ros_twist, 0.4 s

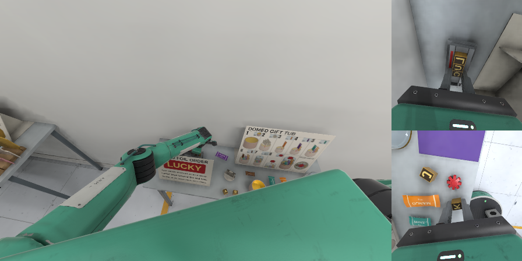R 166 -560 27, 0 -1 -100, -100 8 0, 23. L 571 -109 47, 11 26 -96, -92 39 0, 23. Base. Camera 127 -21 874, 59 -14 -80, -24 -97 0

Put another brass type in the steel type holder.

right_twist: {linear: {x: 0.022, y: 0.023, z: 0.151}, angular: {x: 0.00, y: 0.00, z: 0.15}}
right_gripper: {position: 0.000}
left_twist: {linear: {x: -0.001, y: 0.004, z: 0.039}, angular: {x: -0.01, y: 0.01, z: 0.00}}
left_gripper: {position: 0.040}
cmd_vel: {linear: {x: 0.000, y: 0.000}, angular: {z: 0.000}}
